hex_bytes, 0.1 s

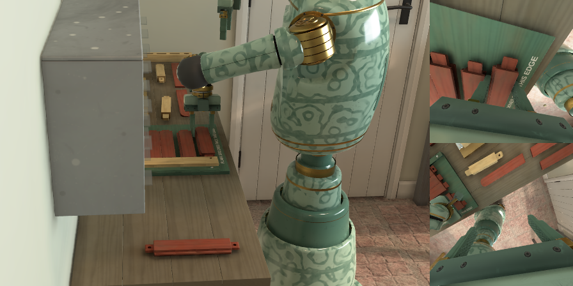R 59 581 2016, 0 100 0, 14 0 99, 110. L -7 845 1777, 3 97 -23, 99 0 13, 46. Base. Camera 867, 2 44 90, 100 -4 0

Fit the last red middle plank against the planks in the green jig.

8008008008008008000007BE7CA80E800800800B03800800800
